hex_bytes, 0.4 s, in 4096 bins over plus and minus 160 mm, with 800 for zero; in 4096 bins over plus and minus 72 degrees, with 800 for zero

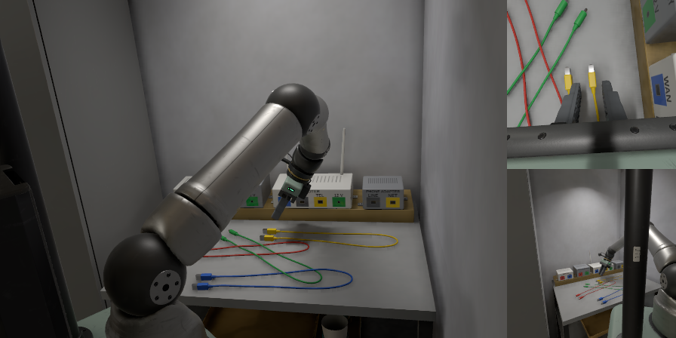R 13 554 1186, -49 86 13, 25 -1 97, 26. Base. Camera 621, -3 34 94, 100 10 0

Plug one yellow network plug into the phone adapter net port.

787805A1E8117F97F9C2D800800800
